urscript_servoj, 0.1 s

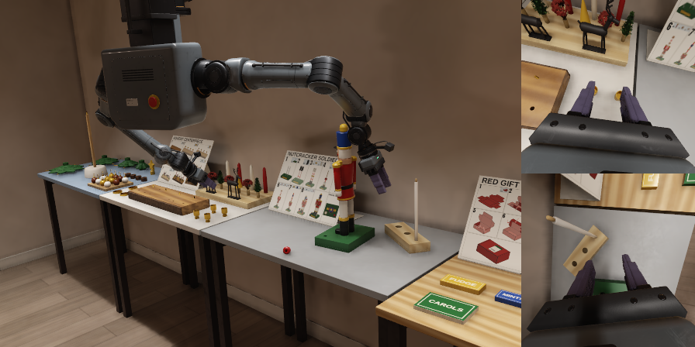R joints -6 91 -23 94 -55 -23 3, 346 -673 1032, 11 -37 -92, -99 -1 -12, 50. L joints 56 50 -112 100 12 -38 -96, 513 203 934, 71 -20 -68, -27 -96 0, 47. Torso joints 610. Base. Camera -1368 -1188 1532, 84 49 -23, 49 -87 -7
servoj([-0.1081, 1.5869, -0.4065, 1.6400, -0.9616, -0.3989, 0.0587]) # right
rq_move(120) # right
servoj([0.9753, 0.8694, -1.9503, 1.7400, 0.2153, -0.6579, -1.6765]) # left
rq_move(129) # left
set_torso([0.610])
set_base([0.000, 0.000, 0.0000])

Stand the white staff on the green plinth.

servoj([-0.1296, 1.5316, -0.4297, 1.6293, -0.8582, -0.5337, -0.1174]) # right
set_base([0.000, 0.000, -0.0004])
